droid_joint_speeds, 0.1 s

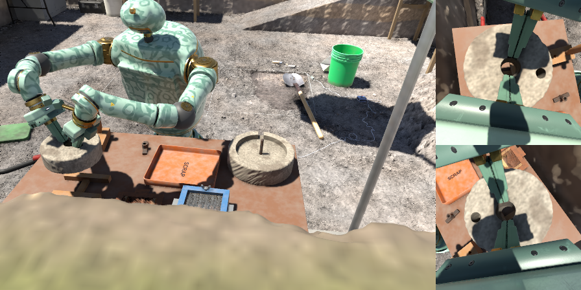R joints 112 21 -81 71 -100 95 -69, 634 -33 203, 0 47 -88, 100 0 0, 1. L joints 101 18 -62 71 129 -111 -2, 634 33 202, 0 -47 -88, -100 1 -1, 1. Torso joints 166. Base. Camera 1254 827 863, -73 -34 -59, -43 90 2

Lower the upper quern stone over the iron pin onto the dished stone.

[0.01, -0.01, 0.00, 0.02, -0.01, 0.00, 0.02, 0.73, -0.01, 0.03, 0.01, 0.04, 0.01, 0.00, 0.01, 0.73, 0.001, -0.011, 0.012, 0.01]
